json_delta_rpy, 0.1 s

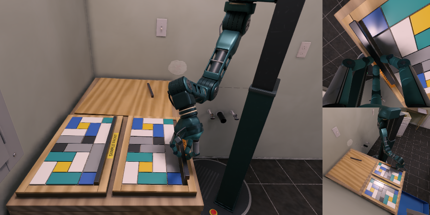R 41 504 73, 0 0 -100, 90 -43 0, 18, tips 0 -16 151, 17 10 152, -13 8 151. Base. Camera -156 1027 565, 45 -75 -49, -84 -54 6

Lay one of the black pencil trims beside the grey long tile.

{"arm": {"position": {"x": 0.9, "y": 0.5, "z": -2.8}, "rotation": {"roll": 0.0, "pitch": 0.0, "yaw": -0.2}, "grip": 0.02}}
